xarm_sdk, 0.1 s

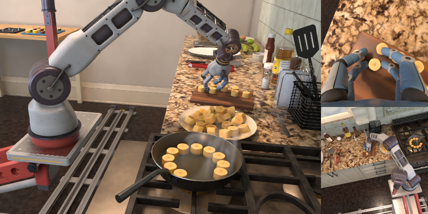R 834 423 961, -18 47 -87, 94 34 -1, 29, tips 18 -22 147, 18 23 147, -18 23 146, -18 -23 147. Base. Camera 742 -868 1398, -10 91 -40, 99 12 3
arm.set_servo_cartesian([834.2, 423.5, 960.7, -179.5, -29.8, 109.6])
arm.set_gripper_position(195)
arm.move_thumb(18.4, -22.2, 146.5)
arm.move_index(18.4, 22.7, 146.6)
arm.move_middle(-18.4, 23.1, 146.3)
arm.move_ring(-18.4, -22.8, 146.7)
base.move(0.0, 0.0, 0.0)

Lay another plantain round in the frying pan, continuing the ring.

arm.set_servo_cartesian([834.2, 423.4, 961.0, -179.5, -29.8, 109.6])
arm.set_gripper_position(56)
arm.move_thumb(18.4, -11.9, 143.5)
arm.move_index(18.4, 7.7, 142.0)
arm.move_middle(-18.4, 8.1, 141.8)
arm.move_ring(-18.4, -7.4, 141.7)
